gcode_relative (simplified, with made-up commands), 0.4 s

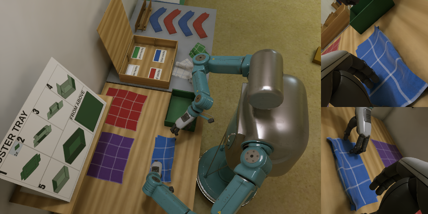R 391 64 122, 1 1 -100, 77 64 1, 47, tips 15 16 124, 21 77 126, 4 78 126. L 463 285 22, 0 -2 -100, -20 98 -2, 46, tips 15 -16 124, 21 -78 125, 4 -77 125. Base. Camera 358 618 1256, 13 -50 -85, -97 -25 0

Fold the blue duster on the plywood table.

T2 G91 G1 X-0.3 Y-0.2 Z-7.3 A0.0 B0.0 C0.0 S47.4
T2 M100 (thumb) -0.1 0.9 1.0
